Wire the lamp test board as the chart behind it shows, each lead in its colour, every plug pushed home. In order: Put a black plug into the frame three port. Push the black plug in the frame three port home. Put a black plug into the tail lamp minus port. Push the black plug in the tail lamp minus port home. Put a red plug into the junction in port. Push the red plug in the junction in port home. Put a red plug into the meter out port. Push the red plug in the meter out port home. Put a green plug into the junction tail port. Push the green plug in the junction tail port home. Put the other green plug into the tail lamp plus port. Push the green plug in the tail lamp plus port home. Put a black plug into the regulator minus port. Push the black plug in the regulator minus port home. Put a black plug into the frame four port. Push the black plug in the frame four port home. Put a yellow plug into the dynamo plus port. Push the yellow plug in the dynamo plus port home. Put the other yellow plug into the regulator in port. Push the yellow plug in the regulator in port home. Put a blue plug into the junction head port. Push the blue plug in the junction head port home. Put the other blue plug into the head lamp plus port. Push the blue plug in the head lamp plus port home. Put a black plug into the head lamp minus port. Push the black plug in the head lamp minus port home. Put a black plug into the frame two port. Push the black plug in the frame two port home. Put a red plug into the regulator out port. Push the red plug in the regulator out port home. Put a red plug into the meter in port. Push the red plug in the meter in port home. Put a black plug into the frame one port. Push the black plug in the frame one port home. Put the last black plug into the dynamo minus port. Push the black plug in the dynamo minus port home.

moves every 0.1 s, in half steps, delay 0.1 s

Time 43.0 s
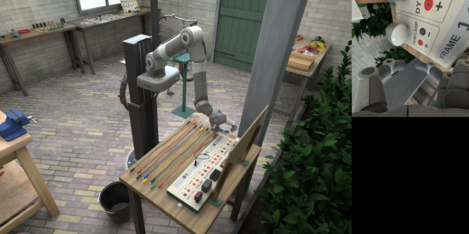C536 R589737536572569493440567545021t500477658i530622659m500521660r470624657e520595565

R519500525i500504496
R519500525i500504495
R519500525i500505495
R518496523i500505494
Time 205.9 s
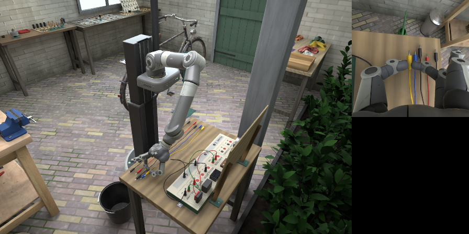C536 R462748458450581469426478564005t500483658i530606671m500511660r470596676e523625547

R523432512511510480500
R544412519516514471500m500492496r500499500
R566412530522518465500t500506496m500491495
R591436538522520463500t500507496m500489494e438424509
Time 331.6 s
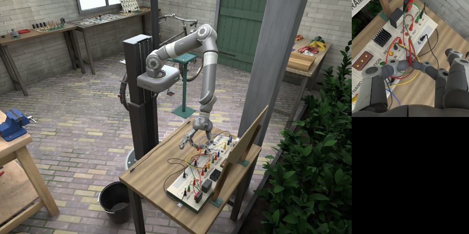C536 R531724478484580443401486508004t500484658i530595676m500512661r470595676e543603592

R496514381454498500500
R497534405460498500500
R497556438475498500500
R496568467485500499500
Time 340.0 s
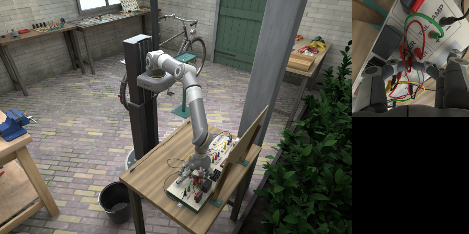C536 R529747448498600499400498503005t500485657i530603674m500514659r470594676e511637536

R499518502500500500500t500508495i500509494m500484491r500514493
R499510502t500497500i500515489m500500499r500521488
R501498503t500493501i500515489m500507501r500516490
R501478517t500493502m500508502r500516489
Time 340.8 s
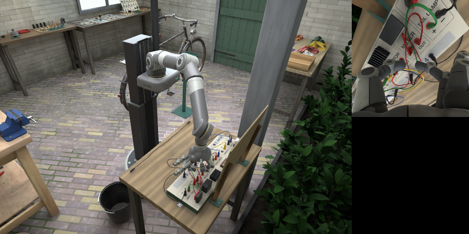C536 R530736453499600498400499503021t500477658i530617664m500521660r470624658e514625540

R492428575515512499500i500505496m500500499
R493456605516516497500i500505495m500500499
R493490624517516499500m500501500
R491508632519516500500i500504496
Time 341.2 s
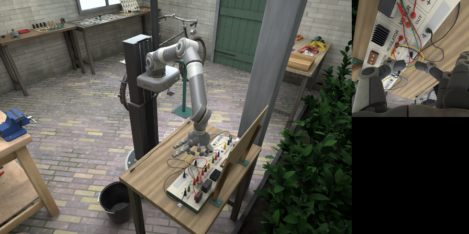C536 R528724475501600509401499515020t500477658i530621661m500521659r470625657e514603551

R491510632520516498500m500500501
R490510634520518498500
R490510634519516500500
R491510632519516500500
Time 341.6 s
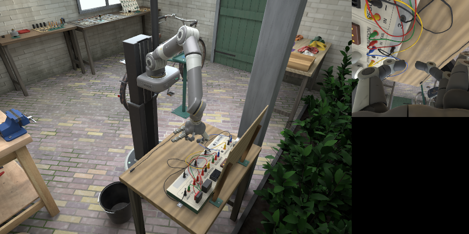C536 R526726504504598521404498527021t500477658i530621660m500521660r470625657e514592562

R493510632520516498500i500505496
R491510632518516497500
R489508631517516499500
R491508632520516498500i500501499
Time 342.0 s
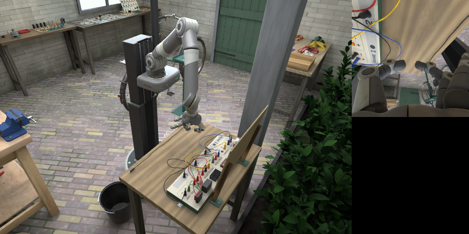C536 R525728530509595531407497537021t500477658i530625657m500521660r470625657e513585568

R491510632520516498500
R491510632518516497500
R492512630518516497500e486486510
R491526617517516499500e496502492
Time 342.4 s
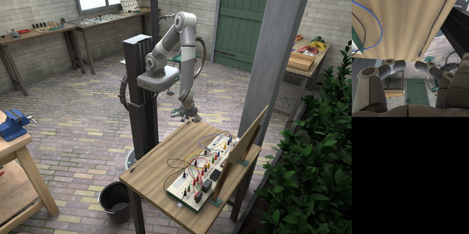C536 R523730563516589542413492549020t500477658i530625656m500521660r470625657e509579574

R491542598517514499500
R495558574513512498500
R497568556511510499500
R495568541509508499500
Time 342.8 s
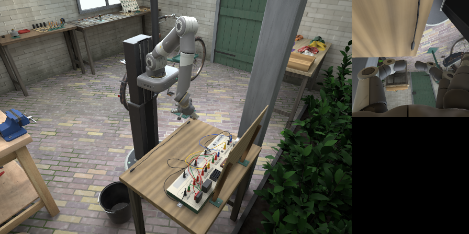C536 R522742581521584549418487556020t500477658i530625656m500521660r470625657e513587566

R496560530507506498500
R496538518504504499500
R499516508
hold
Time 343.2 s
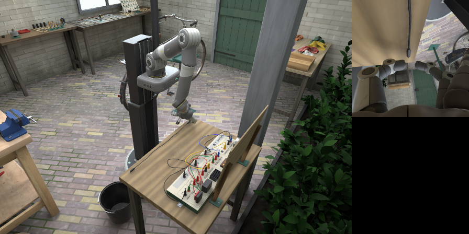C536 R521751585523582552420486558020t500477658i530625656m500521660r470625657e515596559

R500500500
hold
hold
R500518500501502498500
R502534501
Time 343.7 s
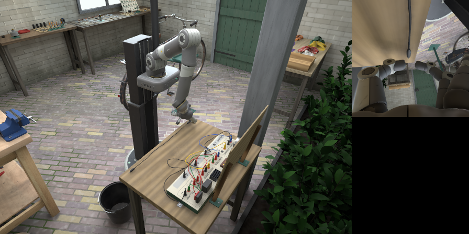C536 R521752585523582552420486558020t500477658i530625656m500521660r470625657e516596559

R503538499
R500532500
R497518501
hold
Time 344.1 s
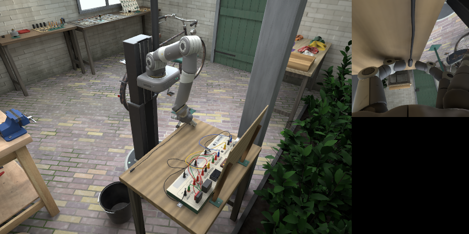C536 R522759585524582552420487559020t500478657i530625656m500521660r470625657e517604553

Rt500504501m500495500
hold
Rm500495500
R499502502t500503501m500495500
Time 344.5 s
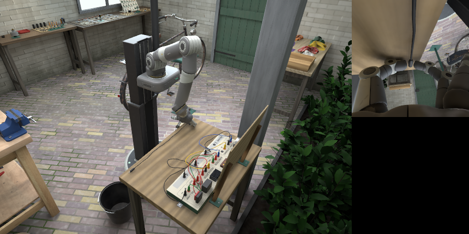C536 R522759585525582552420487559012t500481657i530625656m500517660r470625657e517604553

R499502502m500495500
Rt500503501m500495500
Rt500503501m500494500
Rt500499500m500499499
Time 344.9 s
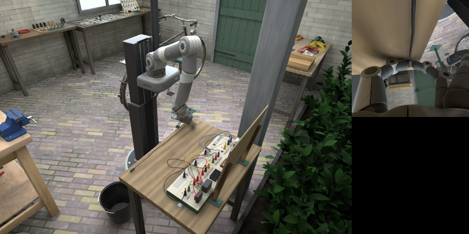C536 R522759585525582552420487559006t500483658i530625656m500512661r470625657e517604553

Rt500501499i500497503m500495496r500498501
Ri500495504r500496503
R499496502t500503499i500495504m500494497r500496503
R500486500i500496503r500494505
R502476494t500504499i500493505m500494498r500494505
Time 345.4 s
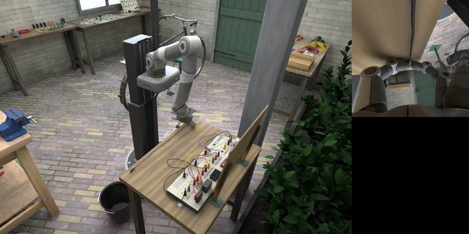C536 R521758585524582552420487559005t500483657i530620661m500511659r470621660e517603554

R505466485t500505498i500492506m500493497r500492506
R505464478i500492506r500492506
R506464475i500492505r500492505
R507472479i500492505r500492505
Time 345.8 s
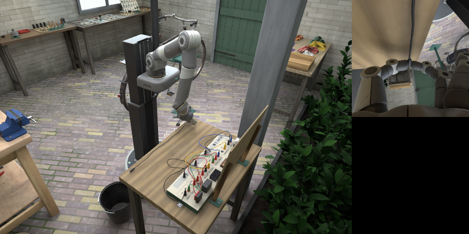C536 R522751582524582552420486559005t500483658i530612667m500511660r470612667e515596559

R504484489i500492505r500492505
R501494496t500505497i500492505m500493497r500492505
Ri500492505r500492505
Ri500492504r500493503
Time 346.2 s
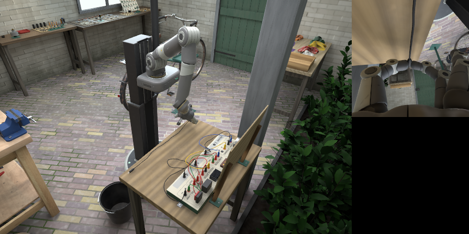C536 R523748579524582552420486559005t500483658i530603673m500511660r470603673e515594560

hold
hold
R506472494487498506500i500498501r500498501
R511444485474496515500e496418596
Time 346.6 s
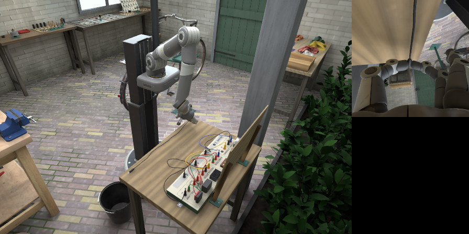C536 R523747579524583551420486559005t500483658i530596676m500511661r470597675e515591564

R517434480469494517500t500506497m500492496e488412610
R520440477469494517500t500507496m500490495
R521446473469494517500t500508495m500489494
R525456468467494517500t500509495m500487493
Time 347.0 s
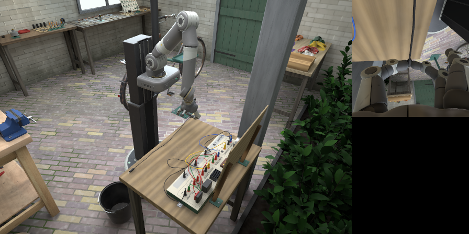C536 R526736575513593534420490559004t500483658i530595676m500511661r470595676e513577582

R529466463467494517500t500510494m500486491
R533474458469494517500m500485491
R537482451467494519500
R541490444464494520500r500499500
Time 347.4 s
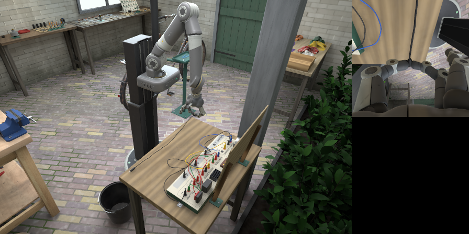C536 R532727565498600509418493557004t500483658i530595676m500511661r470595676e518572605

R545494439462494521500
R548494431457492522500
R551494428455492521500
R550494430455492521500
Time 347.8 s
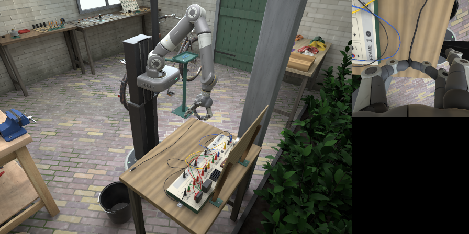C536 R541726550483597480416496554004t500483658i530595676m500511661r470594676e533584625

R550494430457492524500
R548496431457492522500
R547498433458492520500e556626573
R543502438460492521500e547632562
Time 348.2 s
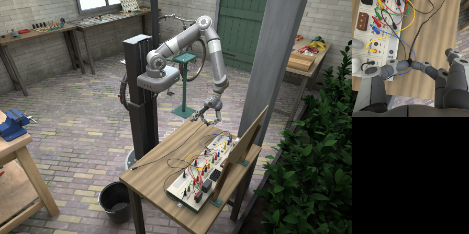C536 R551724534470582451414498550004t500483658i530595676m500511661r470594676e548609643

R536510447460494521500e538642557
R531522455463494517500
R524544464472494514500e519638531
R515562473482496509500e513640519
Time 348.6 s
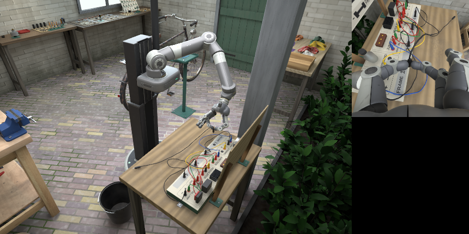C536 R558726524463563432412499547004t500483658i530595676m500511661r470594676e554631650

R507568483487496506500t500509494i500499500m500487493
R504560495491496503500t500508495m500489494e492606518
R499540502t500509494m500487493e490574518
R499514502t500510494m500486492e491538514
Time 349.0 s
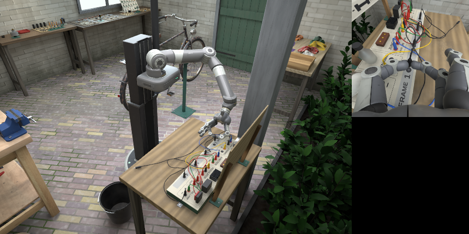C536 R561741520461553425411499545004t500483658i530594677m500511661r470594676e554662655

R500502500500500500500m500485491e496512505
Rt500507495m500489494
Rt500505497m500493497
hold
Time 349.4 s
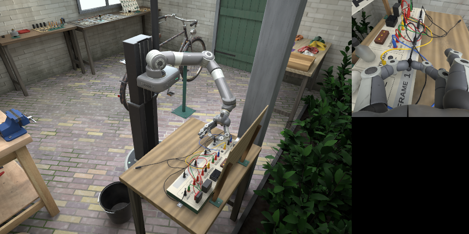C536 R561741520461553424411499545004t500484658i530594677m500511661r470594676e554663655

Rm500493496
R500502500501500503500t500506496i500501500m500490494r500501500
R502506501504498506500t500507496e502506494
R502510501t500508496m500488494
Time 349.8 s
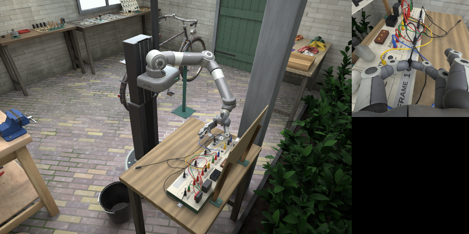C536 R561741520461553425411498545004t500484658i530594676m500511661r470594676e554663655

R500508500501500503500t500507497m500487493e498518499
R498508499e495524503
R500510500e495524503
R500508500e495520503
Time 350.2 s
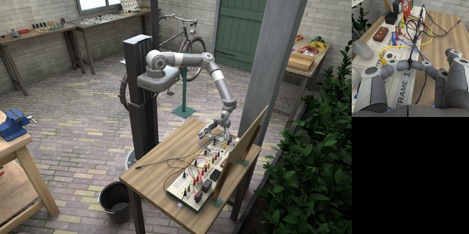C536 R561744520460553425411495545004t500483659i530595676m500511661r470595676e553668655

Re494518504
Rt500509495m500485491
Ri500499500m500487492r500498501
Rm500485491r500499500
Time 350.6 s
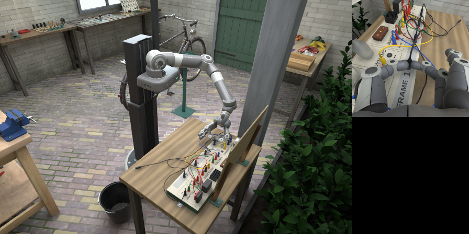C536 R561744520460553425411496545004t500483659i530594677m500511661r470594676e552670656

Rt500511494m500483489
Rt500513493m500480487
Rt500514491i500501500m500478485
R500502500t500516490m500476483e497510503
Re494518504
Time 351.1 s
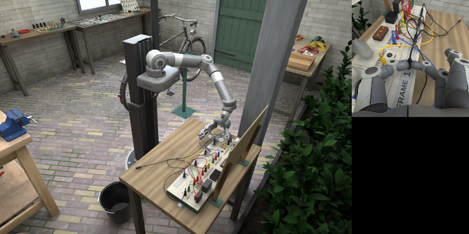C536 R561744520460553425411495545004t500484659i530595676m500511661r470594676e552671656

R501502503
R501504503e494514506
R499506502
R499506502
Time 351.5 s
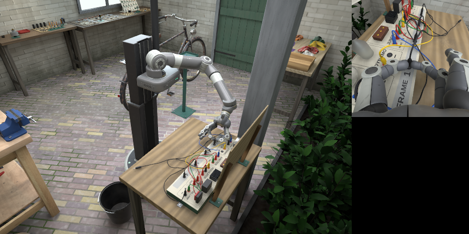C536 R561744520460553425411496545004t500484659i530595676m500511661r470594676e551674657

R499508502
R499510502
R499512502
hold
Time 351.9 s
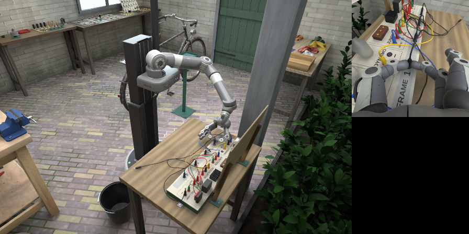C536 R561746521460553425411496545004t500484659i530595676m500511661r470594676e551675657

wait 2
Rm500476484r500501500
Rt500510493i500509495m500484489r500510496
R498500499t500501497i500520488m500499495r500517491
R500498500503500499500t500495499i500521487m500508498r500522486
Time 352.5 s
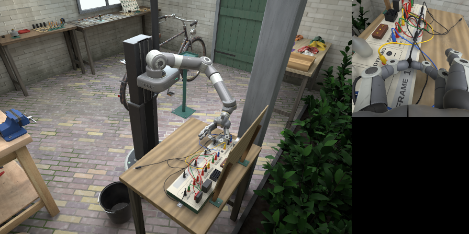C536 R561746521460553425411496545004t500483659i530599674m500511661r470600674e551675657

R499496497515500492500t500494500i500516489m500509499r500520486
R499494497528500486500t500494500i500513491m500509501r500515489
R499494496533502483500t500495500i500509493m500504501r500509493
R499498496533502481500i500506495
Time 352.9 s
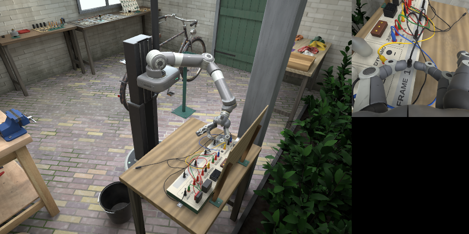C536 R561746521464566434410496544017t500479658i530620660m500519660r470623659e556658650

R497498495533502481500
R497496495533502481500
R497496497535502482500t500501500
R499498496535500482500
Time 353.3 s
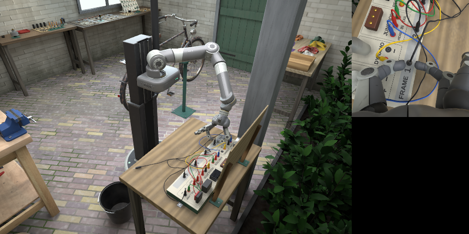C536 R561746520474584453411497545020t500476657i530624657m500520660r470625657e559634632

R497498495533500481500
R497498495533502481500
R497498495535502482500
R497498495535502482500
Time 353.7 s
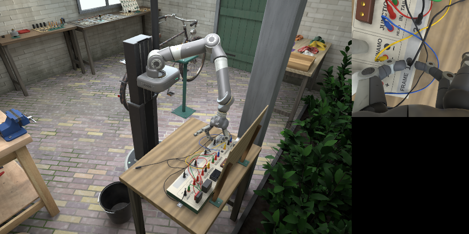C536 R561746520486596476410498544019t500477657i530624657m500520660r470625657e554617610

R497498495533502483500
R497500497530502485500
R499500497520500490500
R501500498508500494500
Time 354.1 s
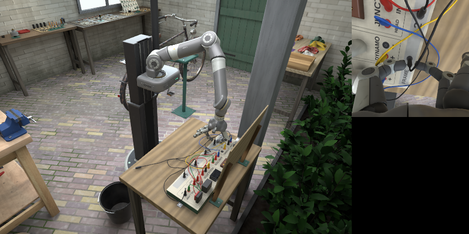C536 R561745519497600499411498545019t500478657i530624657m500520660r470625657e548612593

hold
hold
R498500499
hold
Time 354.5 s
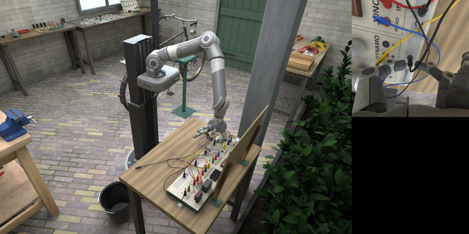C536 R561745519499600500411499545019t500478657i530624657m500520660r470625657e548611592

hold
Rt500505500m500495500
hold
Rm500495500
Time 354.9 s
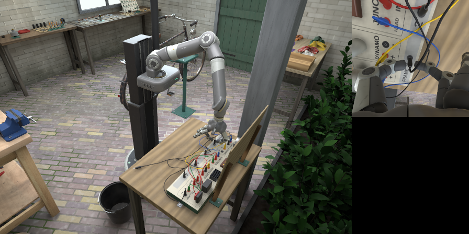C536 R561745519499600500411499545015t500479657i530624657m500518660r470625657e548611592

Rt500503500m500495500
Rt500503500m500495500
Rt500501499i500500501m500495497r500499501
Rt500509494i500495504m500484489r500496503
